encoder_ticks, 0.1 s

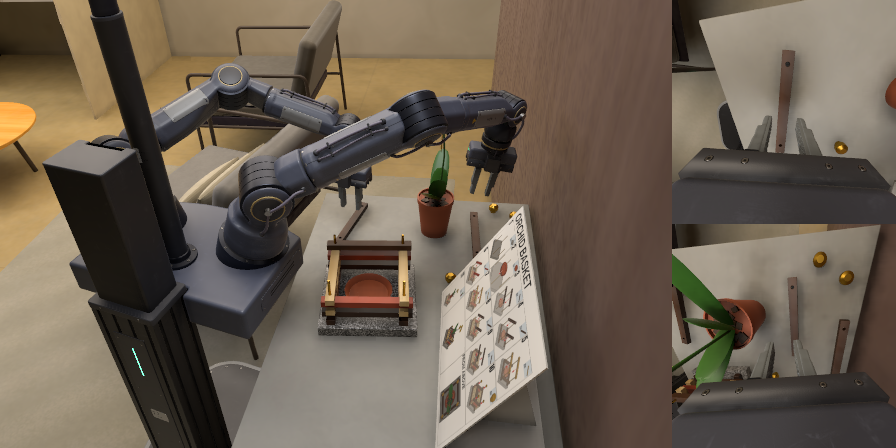R joints 57 50 36 53 -37 82 -43, 463 -575 154, -5 17 -98, 26 -95 -17, 27. L joints -30 87 41 61 -62 71 79, 408 -241 76, 0 0 -100, -2 -100 0, 34. Torso joints 572. Base. Camera -750 -750 937, 73 35 -59, 39 -92 -6
2696,2614,2454,2649,1623,2976,1563,27,1708,3033,2515,2742,1340,2850,2943,34,572,0,0,2048

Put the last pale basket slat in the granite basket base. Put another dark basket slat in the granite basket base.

2703,2671,2436,2643,1620,2926,1551,27,1708,3033,2515,2742,1340,2851,2943,34,572,0,0,2048
